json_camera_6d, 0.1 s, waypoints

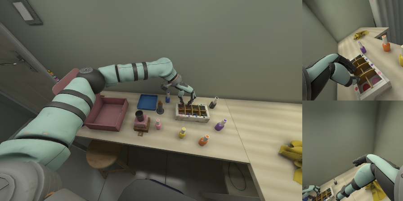R 315 -19 79, -32 -3 95, 89 -36 28, 81, tips 13 -10 103, 18 89 104, 3 90 105. L 174 11 503, 14 82 55, -98 3 21, 16, tips 12 -26 104, 18 -53 106, 3 -57 106. Base. Head 19 36. Camera 473, -8 -66 -75
{"right": {"position": [0.315, -0.019, 0.079], "rotation": [-0.334, -0.932, -0.144, 0.888, -0.362, 0.282], "gripper": 0.081, "thumb": [0.013, -0.010, 0.103], "index": [0.018, 0.089, 0.104], "middle": [0.003, 0.090, 0.105]}, "left": {"position": [0.174, 0.011, 0.503], "rotation": [-0.153, 0.566, -0.810, -0.978, 0.031, 0.207], "gripper": 0.016, "thumb": [0.012, -0.026, 0.104], "index": [0.018, -0.053, 0.106], "middle": [0.003, -0.057, 0.106]}, "base": [0.000, 0.000, 0.000], "head": [0.340, 0.630]}

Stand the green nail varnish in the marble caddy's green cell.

{"right": {"position": [0.314, -0.018, 0.079], "rotation": [-0.333, -0.932, -0.144, 0.889, -0.362, 0.281], "gripper": 0.081, "thumb": [0.013, -0.010, 0.103], "index": [0.018, 0.089, 0.104], "middle": [0.003, 0.090, 0.105]}, "left": {"position": [0.160, -0.051, 0.434], "rotation": [-0.160, 0.564, -0.810, -0.978, 0.022, 0.209], "gripper": 0.015, "thumb": [0.012, -0.026, 0.104], "index": [0.018, -0.053, 0.106], "middle": [0.003, -0.053, 0.105]}, "base": [0.000, 0.000, 0.000], "head": [0.326, 0.613]}
